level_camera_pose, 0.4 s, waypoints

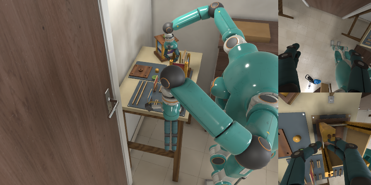R 175 998 1455, 14 99 -7, 95 -15 -29, 14, tips 0 -16 145, 12 15 146, -12 15 147. L 70 694 582, 0 100 1, 7 -1 100, 126, tips 0 75 145, 12 -74 147, -12 -74 147. Base. Camera 1111, -4 66 75, 100 5 0
R544749614514599493595485471014t500500500i500500500m500500500 L518673395500600501507499600126t500500500i500500500m500500500 B500500500

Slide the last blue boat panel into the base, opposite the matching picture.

R541732612514599493595484471015 L518673395500600500507500600126
